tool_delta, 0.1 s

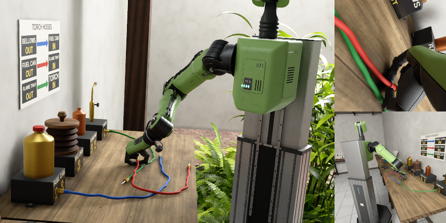R -91 557 1584, 6 88 47, -100 3 8, 1, tips 16 31 107, 22 50 106, 6 44 72, -10 40 64. Base. Camera 558, 1 21 98, 100 -6 0

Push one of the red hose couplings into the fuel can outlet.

R500503504500499500499t503513493i500487493m500500497r500500497 B500500500
